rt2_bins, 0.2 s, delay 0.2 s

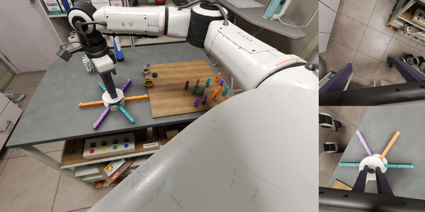R 542 -179 78, -1 0 -100, 99 -15 -1, 25. L 388 483 222, 0 0 -100, 0 -100 0, 128. Base. Head -42 50. Camera 127 -52 469, 47 -43 -77, -67 -74 0

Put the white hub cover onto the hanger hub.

0 131 133 125 128 128 128 255 128 128 128 128 128 128 0 128 128 128 128 128
